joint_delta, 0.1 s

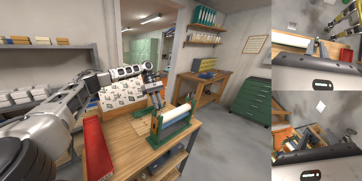R joints 106 93 -72 136 94 -93 -76, 338 -340 329, 48 0 -88, -77 -48 -42, 61. L joints 97 46 -89 72 128 -93 -83, 492 200 272, -21 -53 -82, -93 37 0, 20. Torso joints 469. Base. Head 37 25. Camera 113 56 536, 72 55 -42, 61 -79 0

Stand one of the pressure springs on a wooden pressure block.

L488505500508493512496481 B500500500 E500500
